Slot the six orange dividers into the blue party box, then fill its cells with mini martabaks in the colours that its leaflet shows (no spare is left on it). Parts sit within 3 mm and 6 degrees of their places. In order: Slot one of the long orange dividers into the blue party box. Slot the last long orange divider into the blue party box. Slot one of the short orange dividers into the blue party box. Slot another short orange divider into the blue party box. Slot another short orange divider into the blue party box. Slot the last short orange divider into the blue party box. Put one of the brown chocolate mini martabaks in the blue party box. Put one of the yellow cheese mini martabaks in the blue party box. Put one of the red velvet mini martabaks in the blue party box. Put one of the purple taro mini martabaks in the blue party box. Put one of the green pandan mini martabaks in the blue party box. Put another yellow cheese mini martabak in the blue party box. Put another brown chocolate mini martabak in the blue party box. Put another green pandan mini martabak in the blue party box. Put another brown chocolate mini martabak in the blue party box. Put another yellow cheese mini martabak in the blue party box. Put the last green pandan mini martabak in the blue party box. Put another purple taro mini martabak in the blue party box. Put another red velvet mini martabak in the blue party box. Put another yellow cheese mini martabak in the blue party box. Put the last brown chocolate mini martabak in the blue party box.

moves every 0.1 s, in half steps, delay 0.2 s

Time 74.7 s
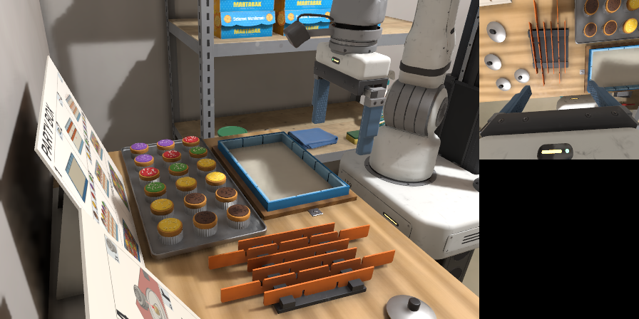C528 R543565392500600500464501593110e601477459

hold
B496500497
B485500490
B473501479
B464501468
B460501463
R498500501 B462501462
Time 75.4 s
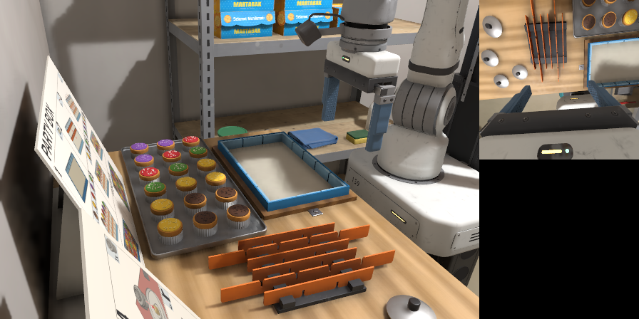C528 R551565397500600499467501594110e610477463

B472501467
B485501477
R497502499
hold
hold
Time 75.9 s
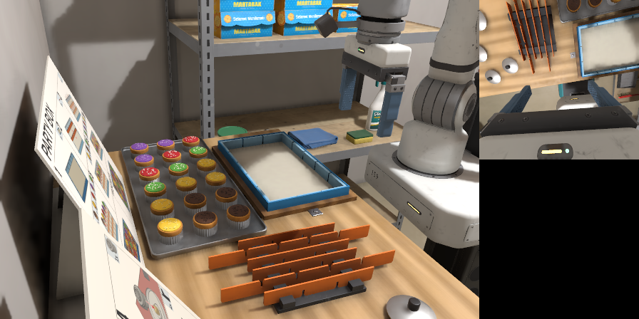C528 R557565407500600499474501597110e621477469

hold
hold
R499500498
hold
hold
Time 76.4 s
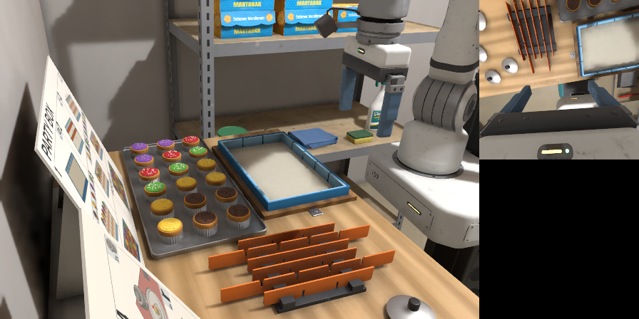C528 R557565407500600499474501597110e621477468

hold
R489508492500500500460 B500500500
R475520481500500500460
R458540467500498500460
R449556458500498500460
R443572454500496500460
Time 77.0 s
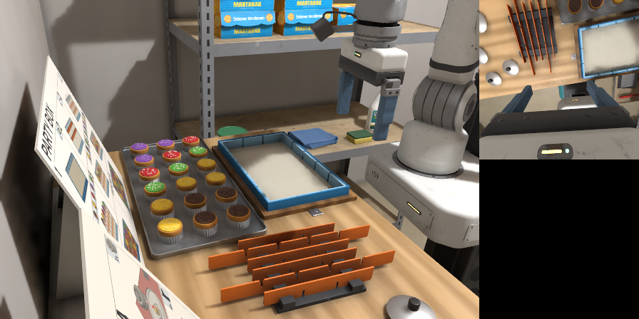C528 R553568404500600500474501597096e615478463

R443586454500496500460
R449596458500496500460
R456600463501496502460
R465598473499498503460
R472590478498498501466
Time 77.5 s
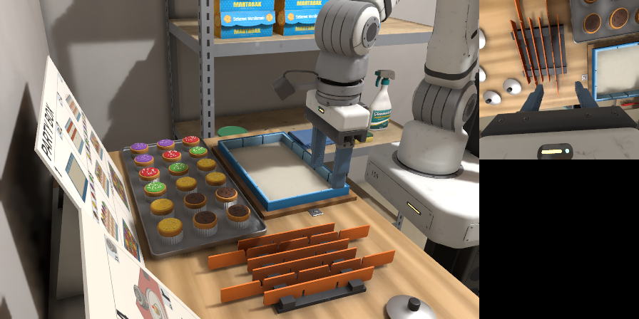C528 R539590392501600500471500596051e596485446

R482570484
R489546492
R496522497
hold
hold
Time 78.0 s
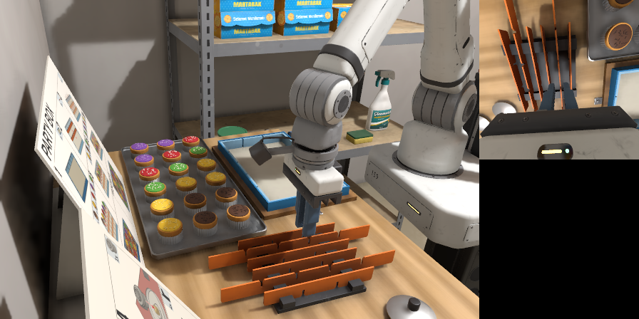C528 R534609388501600500470500595013e587491437

hold
hold
R488514499
R479526497
R479538497
R488536499501500502487
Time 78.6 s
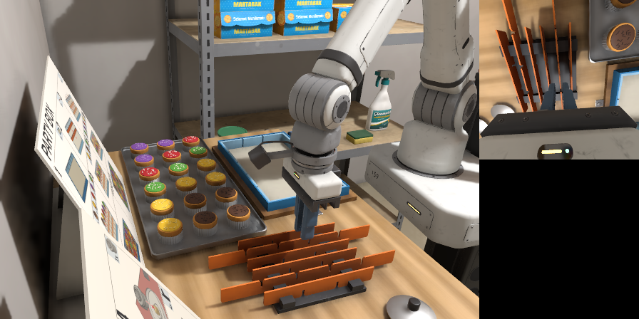C528 R532611388500600500470500595013e584493436

R496524500
R500508500500500500500
hold
hold
hold
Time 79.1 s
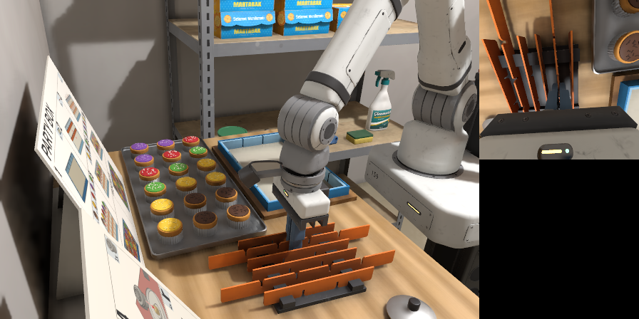C528 R530617387500600500470500595001e581496434

R500496500
R500480500
R501462502
R500452509
R498452523500504500500
R495464554503520501500
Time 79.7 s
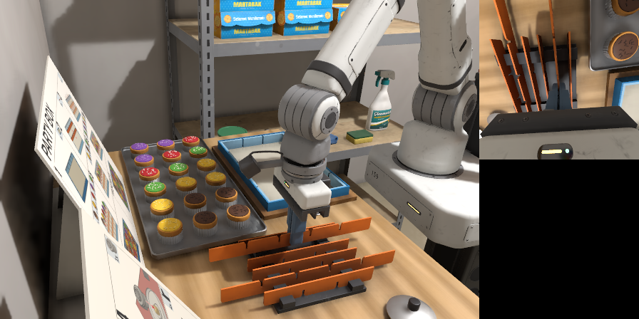C528 R530610388500600500470500595001e584493437

R490476582505538502500
R489486594507550501500
R491492593509556500500
R493496588509558500500
R493498583508558498500
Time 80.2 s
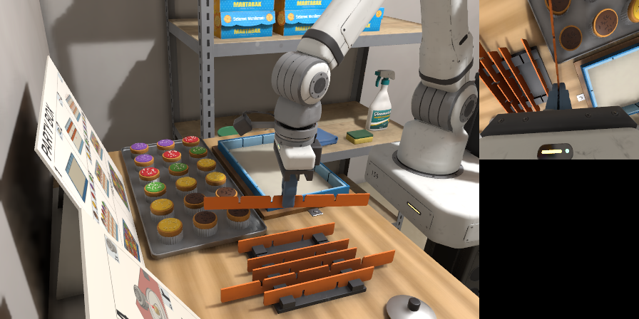C528 R527604408500600505504495600001e588488447

R494500580507556497500
R493500579510556497500
R495500578510558497500
R495502578507558497500
R494504580506556495500
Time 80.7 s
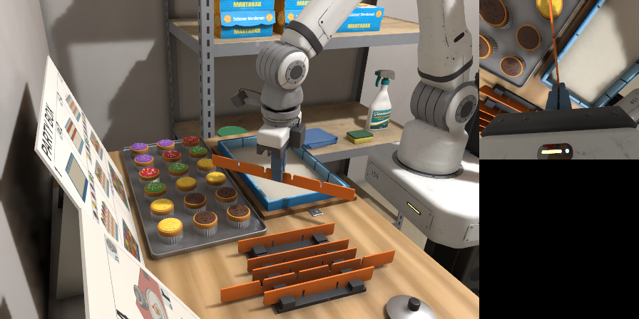C528 R526604429506599510554488583001e587486454

R493506583506556495500
R495512587505556493500
R494516585504552494500
R495518569505538496500
R496516548503524496500
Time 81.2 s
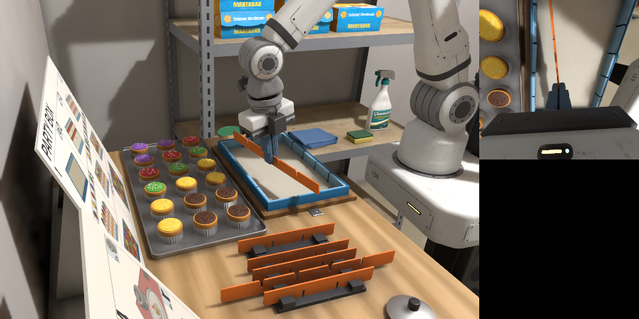C528 R524606452517598508587481545001e582487463

R499510525502512499500
hold
hold
hold
R500502500
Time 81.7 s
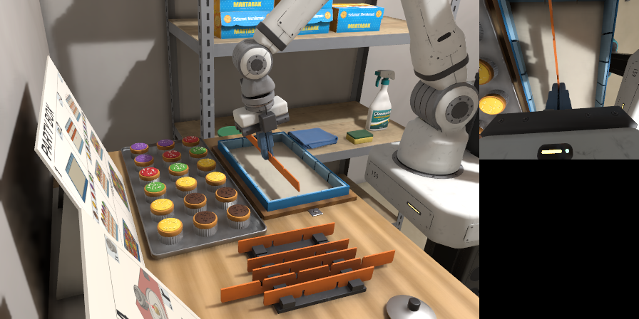C528 R523609458519598508591479535001e580488465

R500504500
R499508503
R499510503
R499512503
R500510500
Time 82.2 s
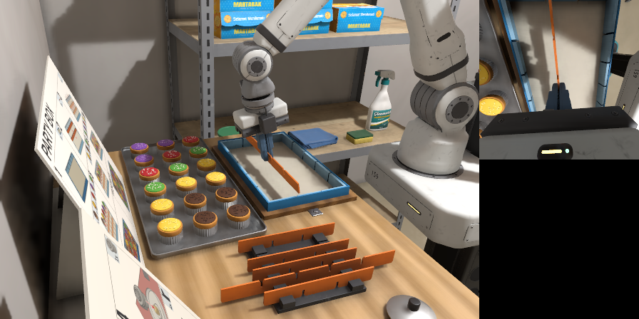C528 R523610459519598508591479535001e579489465

R500510500
R497508499498500501500
R495506498
R492508497500500500500
R489508496
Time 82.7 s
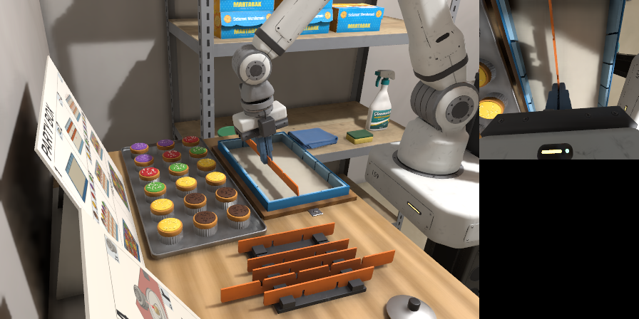C528 R523612459519598507591480535001e577489465

R489506496499500503500
R492504497498500510500
R495504498495500518500
R497506499492500521500
R498506501492500521500
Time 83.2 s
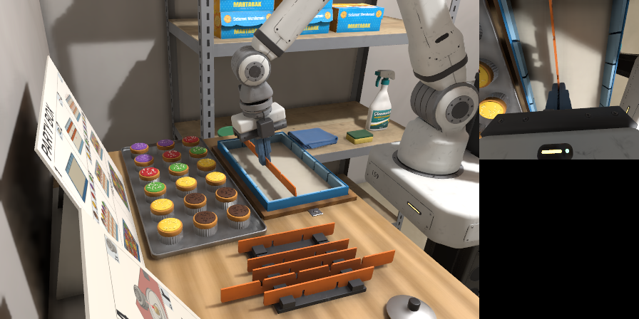C528 R522613458515599505592484535001e578489465

R500506500495500518500
R503506501495500513500
R503508501495500509500
R504508503496500506500
R503510501
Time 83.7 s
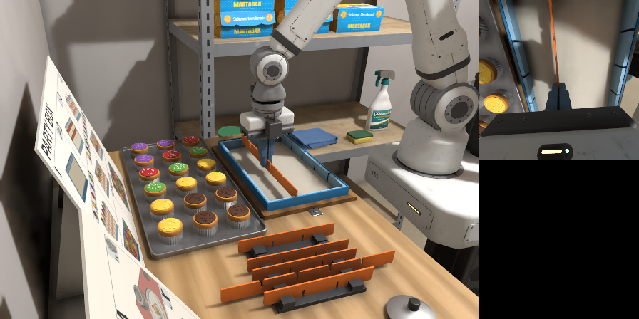C528 R522615459501600500594499535001e583486467

R502510499
R500512500
R500510500
R500510500
R502508499
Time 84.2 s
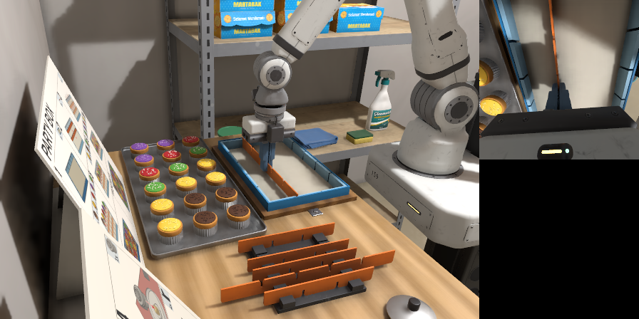C528 R523617459500600499594500535001e582487467

hold
hold
R500500500500500500500
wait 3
R500500500500500500512
hold
hold
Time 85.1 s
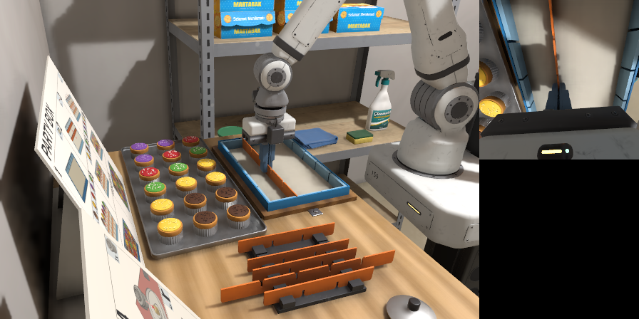C528 R523618459499600500594501535001e582487467

hold
R500496500
R500482500
R502466495499498498500
R506456480499494498500
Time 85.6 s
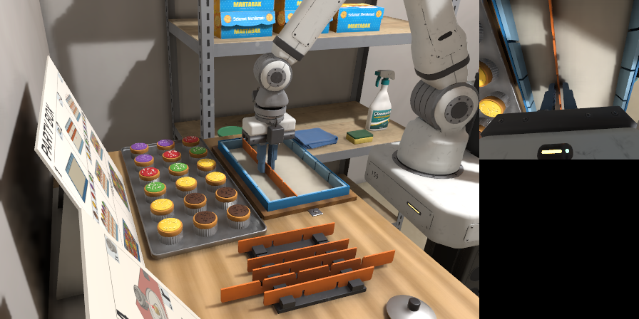C528 R522617459499600500594501535013e583486467

R508456456500488500500
R512462423500472500500
R518472398500458500500
R520482389500448500500
R519488391500444500500
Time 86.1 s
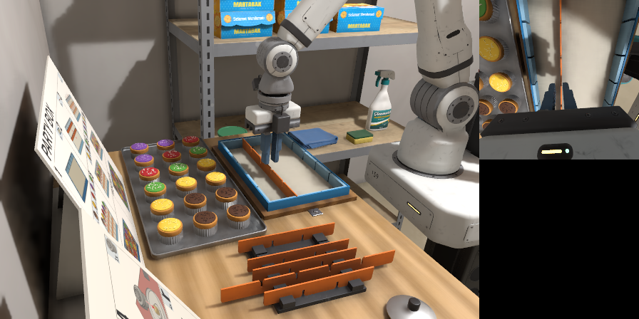C528 R525607447500600500587500549013e591483463

R519492396499442498500
R518494398499440498500
R515496402499440498500
R516500404498442501500
R516502404498442501500
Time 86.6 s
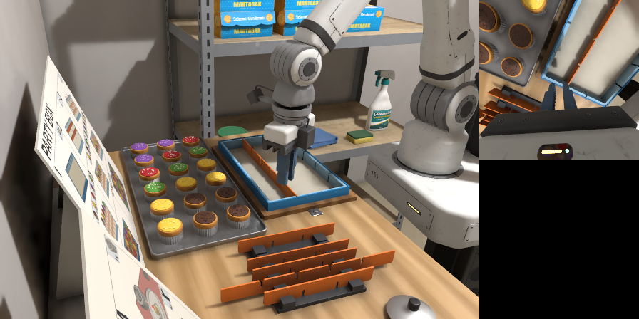C528 R530604416500600501546499589013e591485452

R517502401499442498500
R517504397499442498500
R517508392500444500500
R520510393500450500500
R519514400497456499500
